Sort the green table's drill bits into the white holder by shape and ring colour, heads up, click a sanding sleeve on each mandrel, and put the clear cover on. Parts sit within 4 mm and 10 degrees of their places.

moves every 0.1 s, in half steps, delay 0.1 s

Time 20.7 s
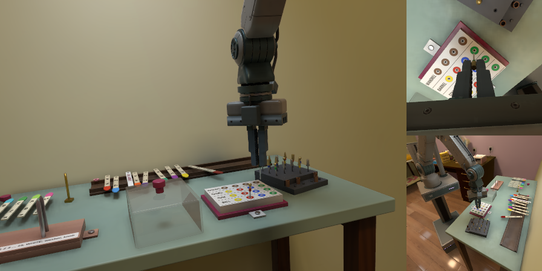C509 R524542398500600501588500452005e535427331

R500518500
R500520500
R500524500
hold
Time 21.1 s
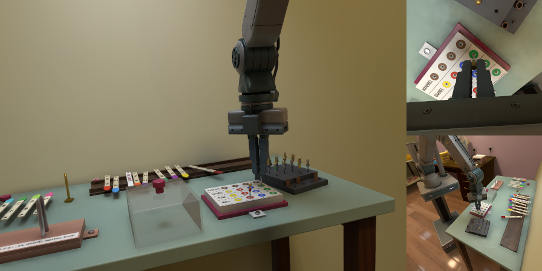C509 R524547397500600501588500452005e534429333

R500506500
hold
hold
R500500500498500500510
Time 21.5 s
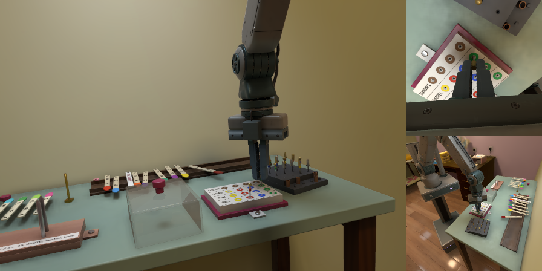C509 R524549398500600501588500452005e534430334

hold
R500496500
R500478500
R505460503
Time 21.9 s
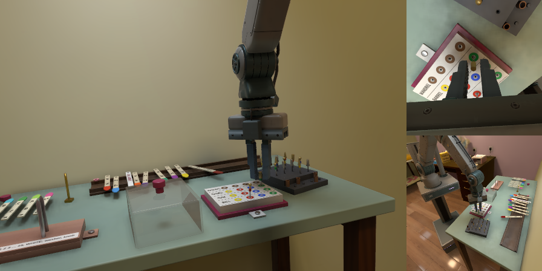C509 R524548397500600501588500452015e534430334

R528452517500494500500
R557458531500486500500
R581474545500480500500
R592492551500478500500
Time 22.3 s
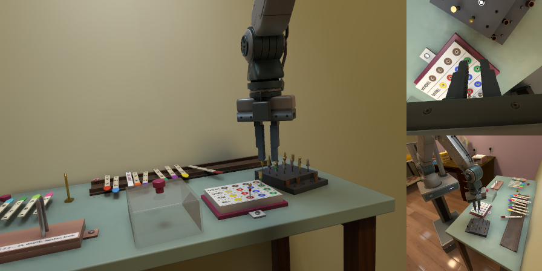C509 R531540402500600501590500457015e538427332

R590504549500478500500
R579508545500480500500
R553512530500486500500
R528518515
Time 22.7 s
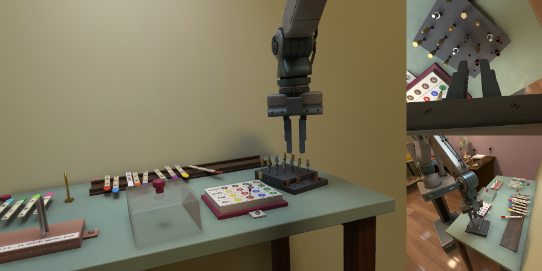C509 R549540412500600501596500471015e548433337

R509514504
R502504502502500500500
hold
R500500500
